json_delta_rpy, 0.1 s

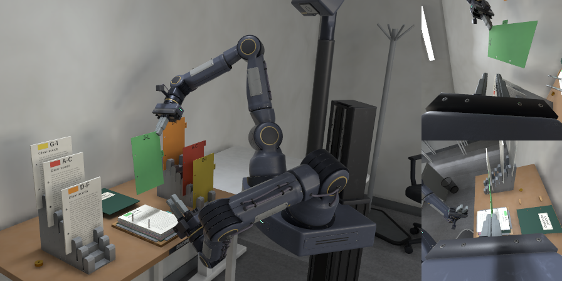R 444 -331 347, 50 51 -70, 62 -78 -12, 0. L 437 -100 167, 48 -60 64, 40 -50 -77, 18. Base. Camera 718 1175 746, -29 -92 -27, -95 29 4

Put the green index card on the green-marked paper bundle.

{"right": {"position": {"x": 5.6, "y": 7.5, "z": 0.6}, "rotation": {"roll": 3.2, "pitch": 2.6, "yaw": 0.1}}, "left": {"position": {"x": 2.8, "y": 3.0, "z": 3.4}, "rotation": {"roll": -1.0, "pitch": -0.5, "yaw": -0.1}}}
